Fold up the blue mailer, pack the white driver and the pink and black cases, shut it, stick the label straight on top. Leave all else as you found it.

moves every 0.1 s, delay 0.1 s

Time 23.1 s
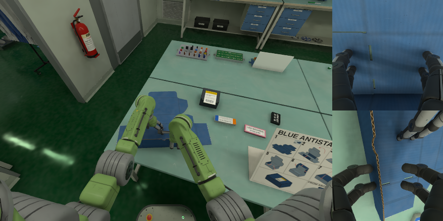C551 R511680344495595531502469595048t518468631i518532631m482532631r482471630e544626254 L476690363500600501600500500126t518574646i518426646m482426646r482574646e459619288 E500552

R500511477r500498501
R500506489r500496501
hold
Lr500492504
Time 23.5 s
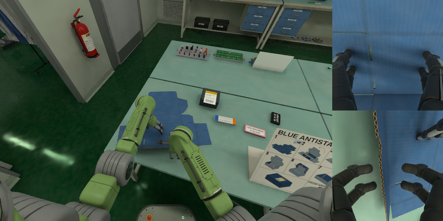C551 R511683334495595531502469595048t518468631i518532631m482532631r482470631e547626245 L476690363500600501600500500126t518574646i518426646m482426646r482574646e459619288 E500552

hold
R502501500t500501500i500498499m500498499r500502499 L499504496t500493501i500507501m500508501r500491501
R505501500498500500500t500505500i500492498m500492498r500508498 L499492496t500488500i500512500m500512500r500487500
R508501500497499500500t500501500i500498499m500498499r500502499 L499477496t500488500i500512500m500512500r500489500
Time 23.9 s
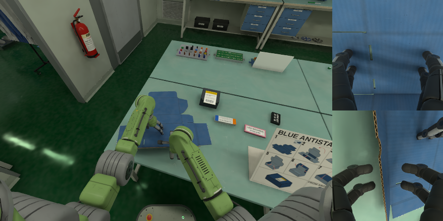C551 R512683334495595531502469595048t518468631i518532631m482532631r482469631e548626245 L476689362500600500600500500126t518573647i518427647m482427647r482573647e459619288 E500552

R511500499497499499500t500506498i500492498m500492498r500508498 L500462498t500491499i500511499m500510499r500490499
R512500498497500499500t500499500i500503501m500503501r500497501 L498459494500505500500t500494500i500511500m500511500r500490500
R513500498496500499500 L494463489500513500500t500495500i500512500m500511500r500489500
R513500499496500499500 L491472485499519500500t500495500i500512500m500512500r500489500
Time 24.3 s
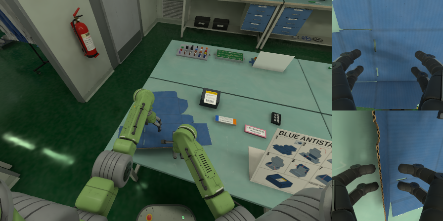C551 R517683333496597526501474597039t518472630i518527630m482527630r482473629e547625245 L476675360500600501600500494097t518558647i518445647m482445647r482555647e458614283 E500552

R512501500496500499500 L490483483499523500500t500493500i500512496m500512496r500489498
R512501500496500499500 L490492483499524500500t500492500i500512491m500512492r500489493
R513501500496499499500 L489496482499524501500t500491500i500513485m500513486r500488487
R513500499496499499500 L489498482500524501500t500491497i500510488m500511488r500488486
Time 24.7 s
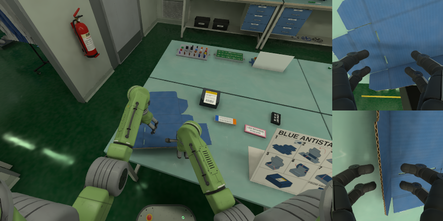C551 R521684333497598520501480598044t518470630i518530630m482530630r482470630e547625247 L472669354500600501594500466075t518550647i518460643m482459643r482542644e457614279 E500552

R512501499496500499500 L490499482500524500500t500491493i500504493m500503493r500496493
R512501499496500499500 L490499482499524500500t500491489i500502498m500502497r500497496
R512501499496500499500 L490499482499524500500t500489487r500498498
R513500499497499499500 L490499483499524500500t500483494i500515495m500513495r500486495
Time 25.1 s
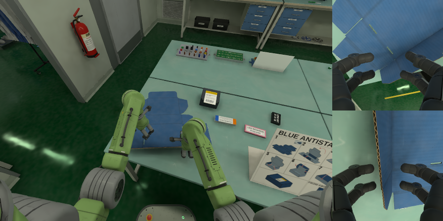C551 R527684333497599514500486599044t518470630i518530630m482530630r482470630e547624249 L468668347500600501576500435053t518538640i518469631m482469631r482532632e454617271 E500552

R513500499497499499500 L490499483500524500500t500502502i500501500m500501500r500500499
R513501499496500499500 L490500482500524500500t500503500r500502501
R512501499496500499500 L490500482499523500500t500503496
R512500500496500499500 L490500482499523501500t500498496
